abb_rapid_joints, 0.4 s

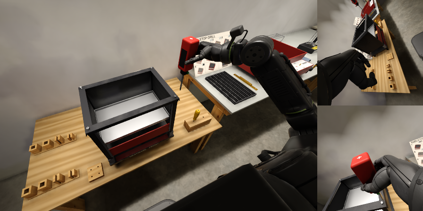R joints 3 64 23 123 86 -55 68, 482 -290 620, 29 85 -43, 94 -33 0, 41, tips 12 10 105, 16 62 104, 3 65 105, -11 70 102, -24 60 92. L joints 47 119 -66 102 148 -61 -98, 314 512 490, 17 5 -98, -46 89 -3, 8, tips 14 -25 90, 14 -55 92, 5 -37 62, -8 -33 55, -18 -33 50. Torso joints 831. Base. Head -23 49. Camera 124 -31 858, 60 -26 -75, -40 -92 0
T_ROB_R: MoveAbsJ [2.6,63.9,22.5,123.1,85.8,-54.9,68.1], vmax, fine, tool0;
T_ROB_R: g_MoveTo 41.1;
T_ROB_R: Set_thumb [11.7,9.9,104.5];
T_ROB_R: Set_index [16.0,61.9,104.4];
T_ROB_R: Set_middle [2.9,65.4,105.4];
T_ROB_R: Set_ring [-11.0,70.4,101.7];
T_ROB_R: Set_little [-23.5,59.8,91.7];
T_ROB_L: MoveAbsJ [47.4,118.7,-65.9,101.5,148.2,-61.0,-98.5], vmax, fine, tool0;
T_ROB_L: g_MoveTo 8.3;
T_ROB_L: Set_thumb [14.1,-24.7,90.4];
T_ROB_L: Set_index [14.5,-54.7,92.0];
T_ROB_L: Set_middle [5.4,-36.6,62.0];
T_ROB_L: Set_ring [-8.3,-33.3,55.4];
T_ROB_L: Set_little [-18.1,-32.5,50.1];
Set_torso [830.8];
Set_base [0.0,0.0,0.0];
Set_head [-23.4,48.7];

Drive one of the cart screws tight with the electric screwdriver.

T_ROB_R: MoveAbsJ [5.5,64.1,15.4,121.7,87.9,-51.4,64.2], vmax, fine, tool0;
T_ROB_R: g_MoveTo 26.1;
T_ROB_R: Set_thumb [16.1,58.3,83.7];
T_ROB_R: Set_index [17.0,36.4,96.2];
T_ROB_R: Set_middle [3.5,49.3,100.2];
T_ROB_R: Set_ring [-10.2,63.1,101.0];
T_ROB_R: Set_little [-23.5,59.7,91.7];
T_ROB_L: MoveAbsJ [47.5,118.8,-66.1,101.5,148.3,-61.1,-98.6], vmax, fine, tool0;
T_ROB_L: g_MoveTo 8.6;
T_ROB_L: Set_thumb [14.6,-24.3,90.4];
T_ROB_L: Set_index [14.4,-54.5,91.9];
T_ROB_L: Set_middle [5.4,-36.6,62.2];
T_ROB_L: Set_ring [-8.4,-33.3,55.6];
T_ROB_L: Set_little [-18.0,-32.5,50.2];
